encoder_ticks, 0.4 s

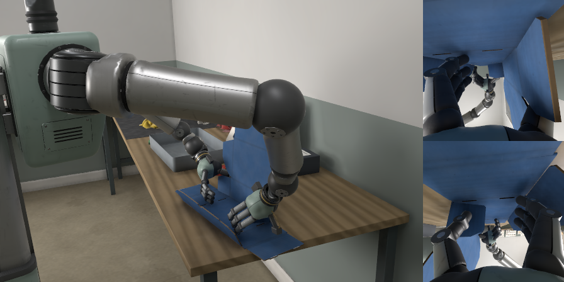R joints 82 42 -124 91 -19 21 -37, 519 -104 862, 0 67 -75, -100 1 0, 81, tips 0 -51 145, 23 48 147, 0 47 147, -23 47 147. L joints 68 40 -112 69 -11 45 -52, 568 113 862, 0 -86 -50, 99 -7 13, 85, tips 0 52 144, 23 -51 147, 0 -50 147, -23 -50 147. Torso joints 819. Base. Camera -84 -971 1425, 47 83 -29, 86 -50 -5
2984,2527,639,3079,1835,2288,1626,81,0,-51,145,23,48,147,0,47,147,-23,47,147,2827,2508,771,2838,1923,2559,1460,85,0,52,144,23,-51,147,0,-50,147,-23,-50,147,819,0,0,2048

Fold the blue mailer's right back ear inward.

2972,2450,651,3049,1846,2264,1673,78,0,-48,146,23,48,147,0,47,147,-23,47,147,2808,2510,774,2839,1945,2539,1442,85,0,52,145,23,-48,148,0,-51,147,-23,-51,147,817,0,0,2048
